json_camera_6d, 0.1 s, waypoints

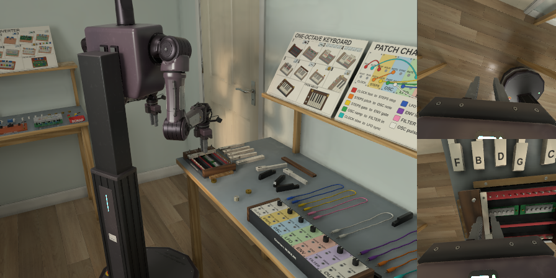R -22 53 1918, 4 93 37, 43 31 -85, 19. L -326 -93 2302, 4 93 37, 62 26 -74, 31. Base. Camera 804, -4 -93 -37
{"right": {"position": [-0.022, 0.053, 1.918], "rotation": [0.901, -0.193, 0.389, 0.433, 0.314, -0.845], "gripper": 0.019}, "left": {"position": [-0.326, -0.093, 2.302], "rotation": [0.781, -0.260, 0.568, 0.623, 0.264, -0.736], "gripper": 0.031}, "base": [0.000, 0.000, 0.000]}

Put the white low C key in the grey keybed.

{"right": {"position": [-0.017, 0.039, 1.912], "rotation": [0.901, -0.195, 0.388, 0.432, 0.312, -0.846], "gripper": 0.019}, "left": {"position": [-0.326, -0.093, 2.302], "rotation": [0.781, -0.260, 0.568, 0.623, 0.264, -0.736], "gripper": 0.031}, "base": [0.000, 0.000, 0.000]}
